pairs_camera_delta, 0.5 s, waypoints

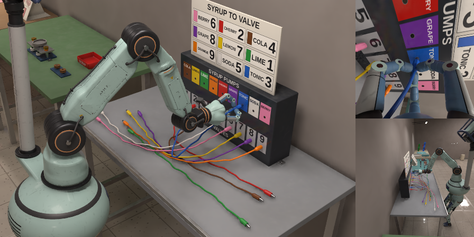R 225 -39 1781, 80 -18 58, 48 -39 -78, 11, tips 0 -13 132, 12 5 131, -12 5 132. Base. Camera 1101, 0 -85 -52

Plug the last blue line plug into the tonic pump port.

position x=+3 y=-1 z=+2 rotation rx=+0.0 ry=+0.1 rz=+0.0 grip=-11 thumb thumb_x=+0 thumb_y=+7 thumb_z=-5 index index_x=-9 index_y=-5 index_z=-5 middle middle_x=+11 middle_y=-4 middle_z=-8 | base forward=+0 left=+0 turn_left=+0.0
